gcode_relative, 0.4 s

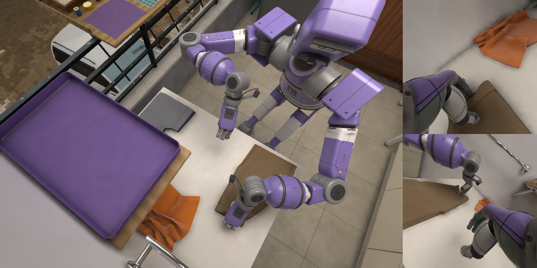R 415 -33 942, 5 -7 -100, 79 61 -1, 40, tips 15 19 124, 21 74 125, 4 75 126, -13 75 121. L 598 233 822, -11 -2 -99, -93 -34 11, 46, tips 15 -15 124, 20 -76 125, 4 -77 125, -13 -75 122. Base. Camera 716 198 1739, -24 -32 -92, -79 62 -1

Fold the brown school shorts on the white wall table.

T2 G91 G1 X5.3 Y3.2 Z3.5 A0.0 B0.0 C0.0 S48.5
T2 M100 (thumb) 0.1 -1.5 0.4
T2 M100 (ring) 0.0 -1.9 0.0
